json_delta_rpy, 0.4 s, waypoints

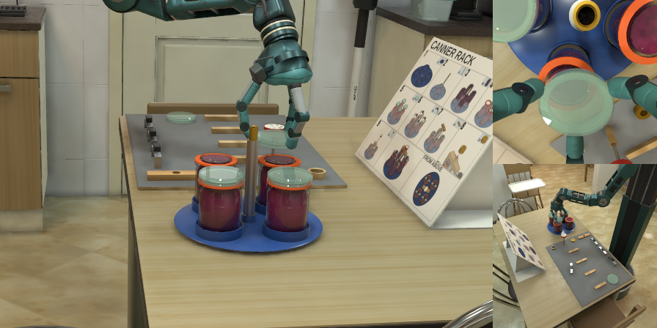R 381 -364 141, 0 1 -100, -18 98 1, 65, tips 0 -40 152, 37 21 152, -35 20 152. Base. Camera -175 -1592 509, 36 88 -30, 93 -36 5

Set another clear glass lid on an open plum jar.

{"arm": {"position": {"x": 2.3, "y": -9.8, "z": 1.9}, "rotation": {"roll": -0.4, "pitch": -0.1, "yaw": 0.0}, "grip": 0.34, "thumb": {"thumb_x": 0.0, "thumb_y": 15.0, "thumb_z": -3.6}, "index": {"index_x": -20.0, "index_y": -13.0, "index_z": -6.0}, "middle": {"middle_x": 18.4, "middle_y": -10.7, "middle_z": -5.8}}}
